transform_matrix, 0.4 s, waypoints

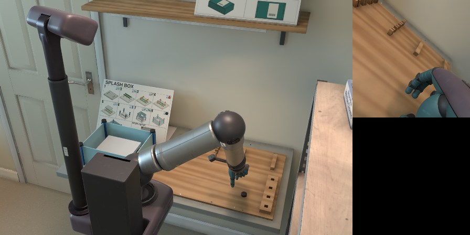R 457 -263 86, 0 1 -100, 100 3 0, 38, tips 15 21 124, 24 73 126, 6 73 125, -10 40 66, -21 39 60. Base. Camera -816 -474 1202, 80 30 -53, 35 -94 -1
matrix: -0.026 1.000 0.004 0.457 1.000 0.026 0.006 -0.263 0.006 0.004 -1.000 0.086; gripper: 0.038; thumb: 0.015 0.021 0.124; index: 0.024 0.073 0.126; middle: 0.006 0.073 0.125; ring: -0.010 0.040 0.066; little: -0.021 0.039 0.060
base: 0.000 0.000 0.000

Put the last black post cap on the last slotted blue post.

matrix: 0.004 1.000 0.005 0.461 1.000 -0.004 -0.002 -0.315 -0.002 0.005 -1.000 0.054; thumb: 0.015 0.020 0.124; little: -0.022 0.039 0.060
